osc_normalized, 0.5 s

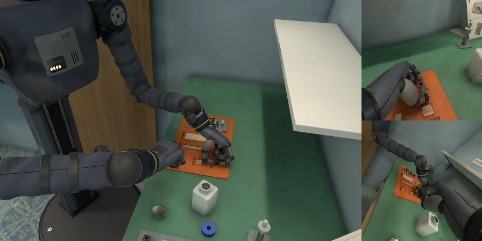R 518 15 118, 5 35 -94, -12 93 34, 0, tips 33 78 95, 29 109 122, 6 40 64, -10 38 59, -22 38 54. L 571 196 3, 27 -39 -88, -87 -49 -5, 9, tips 18 -29 107, 18 -62 109, 6 -44 68, -10 -41 61, -21 -40 55. Camera 848 -370 670, -48 63 -61, 79 62 1

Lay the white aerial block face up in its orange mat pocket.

[0.000, 0.000, 0.000, 0.000, 0.000, 0.000, 1.00, 0.000, 0.000, 0.000, 0.000, 0.000, 0.000, 0.000, 0.000, 0.000, 0.000, 0.000, 0.000, 0.000, 0.000, 0.000, -0.035, 0.067, 0.106, 0.000, 0.000, 0.000, 0.86, 0.002, -0.033, -0.006, 0.000, 0.014, -0.004, 0.000, 0.001, 0.026, 0.001, 0.001, 0.015, -0.001, 0.006, 0.016]
